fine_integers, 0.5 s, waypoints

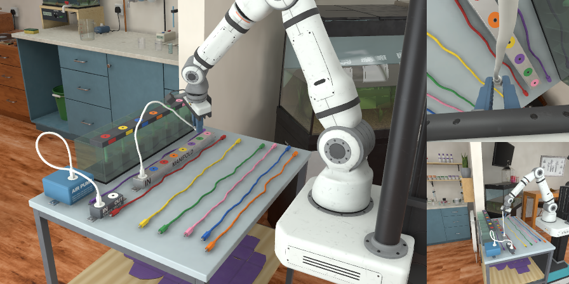R 615 -118 133, 14 -29 -95, 83 -48 27, 14. Camera -60 984 671, 44 -79 -42, -87 -50 2
61464,-11782,13333,24571,13789,-326,1356

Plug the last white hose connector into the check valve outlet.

62328,7876,17628,26718,9409,5888,0
